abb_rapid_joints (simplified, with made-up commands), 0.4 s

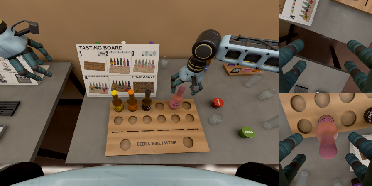R joints 99 53 -105 113 93 -80 -24, 432 -193 1022, -1 1 -100, 12 99 1, 66, tips 18 -41 131, 19 41 131, -19 41 131, -19 -41 131. L joints 77 78 -56 110 102 -103 54, 422 331 1165, 6 -18 -98, -94 -34 1, 61, tips 19 39 131, 19 -39 131, -19 -39 131, -19 39 131. Torso joints 783. Base. Head 0 57. Camera 123 1 1469, 54 0 -84, 0 -100 0
T_ROB_R: MoveAbsJ [98.8,53.3,-105.1,113.5,92.6,-80.3,-23.9], v10, fine, tool0;
T_ROB_R: g_MoveTo 66.0;
T_ROB_R: Set_thumb [18.4,-41.0,130.8];
T_ROB_R: Set_index [18.6,41.2,131.4];
T_ROB_R: Set_middle [-18.6,41.1,131.4];
T_ROB_R: Set_ring [-18.6,-40.7,131.1];
T_ROB_L: MoveAbsJ [77.5,77.8,-55.9,110.1,102.3,-102.5,54.3], v10, fine, tool0;
T_ROB_L: g_MoveTo 61.4;
T_ROB_L: Set_thumb [18.8,38.8,131.0];
T_ROB_L: Set_index [18.6,-38.8,131.1];
T_ROB_L: Set_middle [-18.6,-39.2,131.1];
T_ROB_L: Set_ring [-18.6,39.1,131.0];
Set_torso [783.1];
Set_base [0.0,0.0,0.0];
Set_head [0.1,57.3];

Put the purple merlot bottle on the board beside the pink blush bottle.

T_ROB_R: MoveAbsJ [104.4,59.3,-102.2,113.2,99.7,-87.4,-11.3], v150, fine, tool0;
T_ROB_R: g_MoveTo 65.9;
T_ROB_R: Set_thumb [18.3,-40.7,130.9];
T_ROB_R: Set_index [18.6,41.0,131.4];
T_ROB_R: Set_middle [-18.6,41.5,131.4];
T_ROB_R: Set_ring [-18.6,-41.0,131.1];
T_ROB_L: MoveAbsJ [77.6,77.8,-55.9,110.2,102.3,-102.6,54.4], v10, fine, tool0;
T_ROB_L: g_MoveTo 61.9;
T_ROB_L: Set_thumb [18.8,39.5,131.0];
T_ROB_L: Set_index [18.6,-39.1,131.1];
T_ROB_L: Set_middle [-18.6,-39.5,131.1];
T_ROB_L: Set_ring [-18.6,39.5,131.0];
Set_base [0.0,0.2,0.0];
Set_head [0.2,57.2];
